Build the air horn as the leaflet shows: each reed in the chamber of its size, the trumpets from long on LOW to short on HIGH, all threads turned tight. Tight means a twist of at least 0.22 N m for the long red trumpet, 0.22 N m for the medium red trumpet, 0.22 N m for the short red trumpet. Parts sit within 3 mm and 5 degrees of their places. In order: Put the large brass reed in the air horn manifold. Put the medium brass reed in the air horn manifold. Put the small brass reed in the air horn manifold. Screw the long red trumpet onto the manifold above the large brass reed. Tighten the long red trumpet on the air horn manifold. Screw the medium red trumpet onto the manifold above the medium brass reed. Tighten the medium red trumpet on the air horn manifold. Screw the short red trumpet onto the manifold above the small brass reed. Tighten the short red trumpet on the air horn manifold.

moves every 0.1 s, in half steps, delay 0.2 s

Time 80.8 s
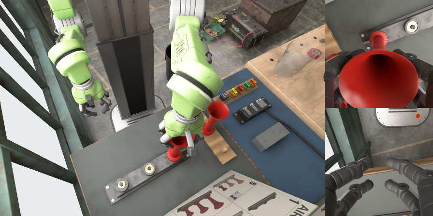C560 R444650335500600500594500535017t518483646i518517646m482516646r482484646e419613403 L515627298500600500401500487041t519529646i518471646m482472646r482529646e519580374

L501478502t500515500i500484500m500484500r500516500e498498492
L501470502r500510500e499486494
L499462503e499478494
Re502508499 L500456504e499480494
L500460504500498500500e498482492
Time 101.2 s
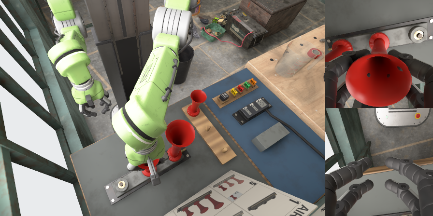C560 R444650335500600500594500535017t518483646i518517646m482516646r482484646e419614403 L492637285500600501401501489022t519519645i518481645m482481646r482520645e509581360

L500494504498604501500t500501500i500500501m500501500r500500501
L500494504500578500500i500499500m500499500r500501500
L502494504500538500500t500502500i500499500m500499500r500501500
L502496504t500502500i500499499m500499499r500502499
Lt500503500i500498499m500498499r500503499
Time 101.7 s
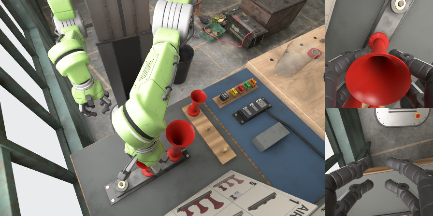C560 R444650335500600500594500535017t518483646i518517646m482516646r482484646e419614403 L492636285501600500419500559027t519521645i518478646m482478647r482521646e509578361

Lt499507501i500494500m500493500r500507500
Lt499507501i500493500m500492500
L502498504500482500500t499504501i500493500m500493500
L502500504500442500500i500497501m500498501r500502501
L501500502500408500500
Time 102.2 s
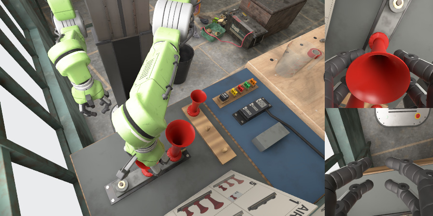C560 R444650335500600500594500535017t518483646i518517646m482516646r482484646e419614403 L492636285500600500416500555041t518529646i518471646m482470646r482528646e509578361

L501500502500394500500i500501500
L501498502500392500500t500501500i500501500m500501500
L502498504500392500500
L502498504498392501500
L502500504498392501500
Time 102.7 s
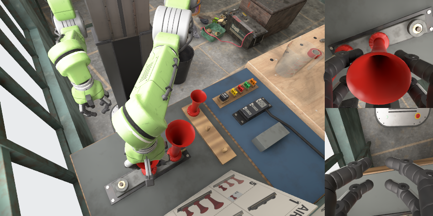C560 R444650335500600500594500535017t518483646i518517646m482516646r482484646e419614403 L492636285500600501406500466042t518529646i518471647m482471647r482529647e509582360

L499500503500390500500
L501498502500390500500
L501498502500392500500
L502500504500392500500
L499498503500392500500
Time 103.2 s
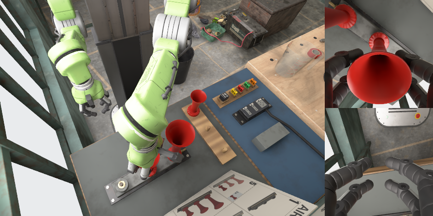C560 R444650335500600500594500535017t518483646i518517646m482516646r482484646e419614403 L492636285500600500478500402042t518529646i518471647m482471647r482529647e509588359

L501498502500392500500
L501498502500392500500
L502500504500392500500
L500498504500392500500
L501498502500392500500
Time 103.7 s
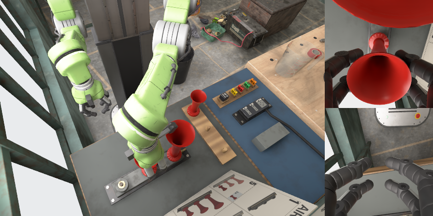C560 R444650335500600500594500535017t518483646i518517646m482516646r482484646e419614403 L492636285500600500571500429042t518529646i518471647m482471647r482529647e508592359

L501498502500392500500
L501500502500392500500
L501498502498392501500
L502498504498392501500
L502498504500392500500t500496500i500505500m500505500r500495500
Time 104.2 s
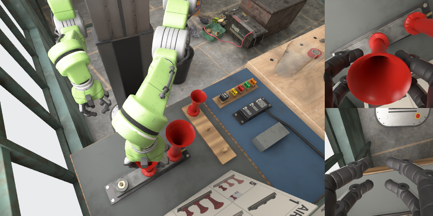C560 R444650335500600500594500535017t518483646i518517646m482516646r482484646e419614403 L492636285500600500598500521042t518529646i518471647m482471647r482529647e508596358

L502500504501392502500t500490500i500510500m500511500r500490500
L501498502500408500500t500489500i500512500m500513500r500488500
L501498502500450500500t500488500i500512500m500512500r500488500
L499498503500492500500t500498499i500505498m500507497r500495498
L502498504500526500500t500492496i500513494m500515493r500486494
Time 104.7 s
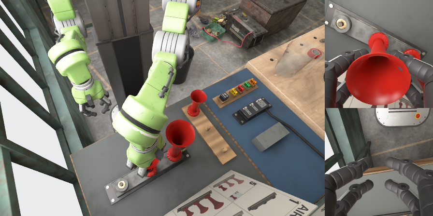C560 R444650335500600500594500535017t518483646i518517646m482516646r482484646e419614403 L492636285500600500552500586025t518521647i518479647m482479648r482521648e508598357

L501500502500554500500t500486493i500521489m500523488r500478489
L501498502500580500500i500521491m500523490
L502496504500596500500t500488495r500480491
L500494504500604500500
L501494502500604500500
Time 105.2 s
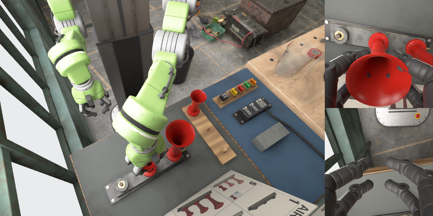C560 R444650335500600500594500535017t518483646i518517646m482516646r482484646e419614403 L492637285500600500588500547022t518519645i518481646m482480646r482519646e508597357

L499494503500604500500
L500494504500604500500
L499494503500604500500
L499494503500604500500
L500494504500604500500
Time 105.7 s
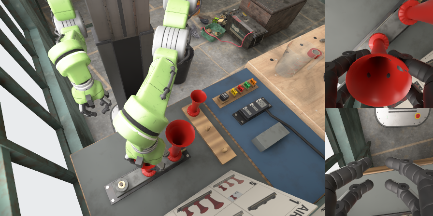C560 R444650335500600500594500535017t518483646i518517646m482516646r482484646e419614403 L492637285500600500589500454022t518519645i518481646m482481646r482519646e508594358

L500494504500604500500
L500494504500604500500
L500494504498604501500
L500494504498606501500
L500494504500604500500
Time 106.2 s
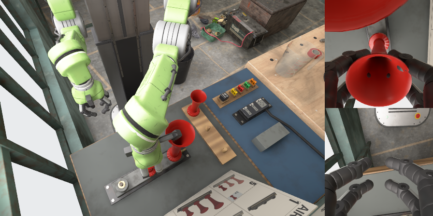C560 R444650335500600500594500535017t518483646i518517646m482516646r482484646e419614403 L492637285500600500514500401022t519519645i518481646m482481646r482519646e509590359

L500494504500604500500
L500494504500604500500
L500494504500604500500
L500494504498604501500
L500494504498604501500
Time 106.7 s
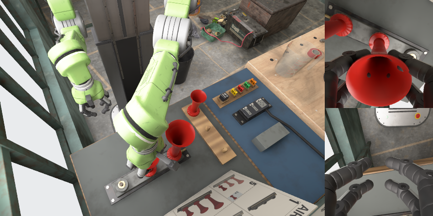C560 R444650335500600500594500535017t518483646i518517646m482516646r482484646e419614403 L492637285500600501427501432022t519519645i518481646m482481646r482519646e509586359

L500494504500604500500
L500494504500604500500
L500494504498606501500t500493498i500512496m500513496r500487496
L500494504498606501500t500499500i500502500m500502500r500498500
L500494504500588500500t500501500i500499500m500499500r500501500
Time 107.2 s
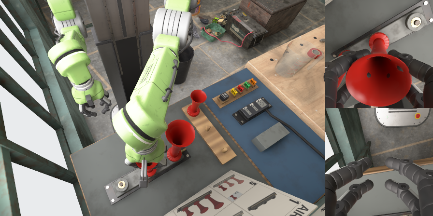C560 R444650335500600500594500535017t518483646i518517646m482516646r482484646e419614403 L492637285500600500402500522022t519519645i518481646m482481646r482519646e509582360

L502496504500548500500t500502500i500499500r500501500
L502496504i500499499m500499499r500502499
Lt500503499i500499499m500498499r500502499
L502498504500500500500t500507500i500494500m500493500r500507500
L502498504t500508501i500493500m500492500
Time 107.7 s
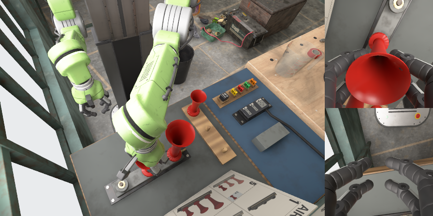C560 R444650335500600500594500535017t518483646i518517646m482516646r482484646e419614403 L492637285500600500419500558029t519522645i518477646m482477646r482522646e509580361

L502498504500496500500t500505501m500494500
L501500502500460500500i500497500m500498500
L501500502500418500500
L501498502500398500500
L502498504500394500500
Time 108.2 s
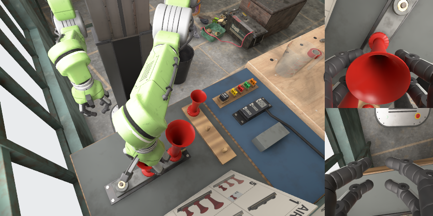C560 R444650335500600500594500535017t518483646i518517646m482516646r482484646e419614403 L492637285500600500405500533042t519529646i518471646m482471646r482528646e509581360

L502500504500392500500
L502500504500392500500
L501498502500394500500
L501498502500394500500
L499498503500392500500
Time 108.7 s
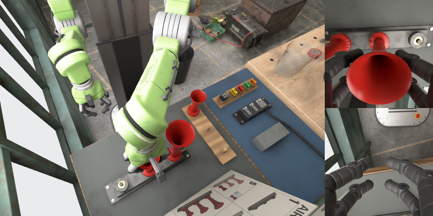C560 R444650335500600500594500535017t518483646i518517646m482516646r482484646e419614403 L492637285500600501421500439042t519529646i518471646m482471646r482528646e509586359

L502498504500392500500
L501498502500394500500
L501498502500394500500
L501498502500392500500
L502500504500392500500
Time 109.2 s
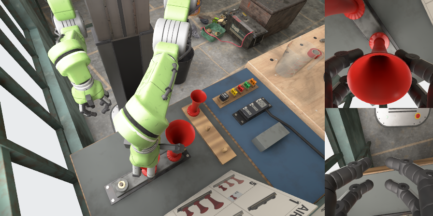C560 R444650335500600500594500535017t518483646i518517646m482516646r482484646e419614403 L492636285499600500507500400042t519529646i518471646m482471646r482528646e509590359

L502498504500394500500
L501498502500394500500
L499498503500392500500
L500500504500392500500
L501498502500394500500
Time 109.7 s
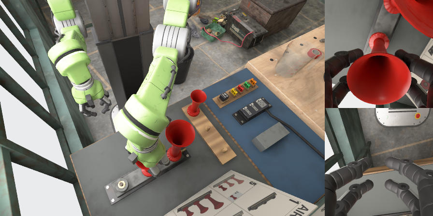C560 R444650335500600500594500535017t518483646i518517646m482516646r482484646e419614403 L492636285500600500587500452042t519529646i518471646m482471646r482528646e508594358

L501500502500394500500
L501498502500392500500
L502500504500392500500
L502498504500394500500
L502498504500394500500
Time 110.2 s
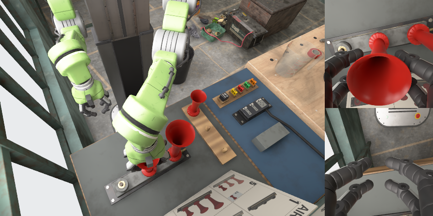C560 R444650335500600500594500535017t518483646i518517646m482516646r482484646e419614403 L492636285500600500588500547042t519529646i518471646m482471646r482528646e508598357

L501498502500392500500
L501500502500392500500
L501498502498394501500
L502498504498394501500t500499500i500501500m500502500r500499500
L502498504500394500500t500493500i500507500m500507500r500493500
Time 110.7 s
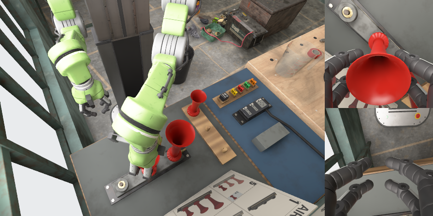C560 R444650335500600500594500535017t518483646i518517646m482516646r482484646e419614403 L492637285500600500510500600042t519529646i518471646m482471646r482528646e508600356

L502498504500398500500t500489500i500511500m500511500r500489500
L501498502500432500500t500489500i500511500m500511500r500489500
L501498502498476501500t500491500i500511500m500510500r500490500
L502498504498516501500t500497498i500505498m500506497r500496498
L502500504500542500500t500492496i500511495m500513494r500489495
